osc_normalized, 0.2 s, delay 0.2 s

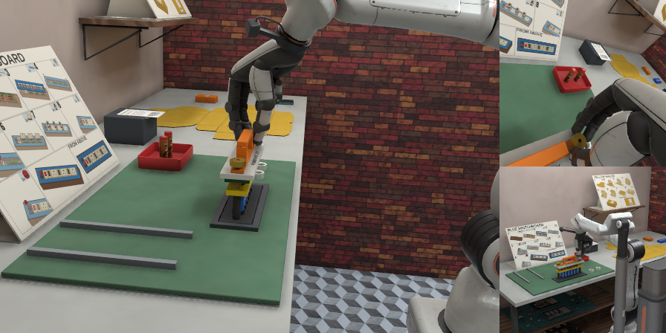R 541 -62 130, 1 1 -100, 66 -75 0, 18, tips 20 47 176, 34 87 178, 9 86 176, -14 60 80, -31 60 73. Base. Camera 439 895 368, 10 -95 -30, -99 -12 4

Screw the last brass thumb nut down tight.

[-0.001, -0.002, 0.001, 0.000, 0.000, 0.000, 0.96, 0.004, -0.014, 0.008, 0.003, 0.013, 0.002, 0.001, 0.008, 0.007, 0.000, 0.000, 0.000, 0.000, 0.000, 0.000, 0.000, 0.000, 0.000]
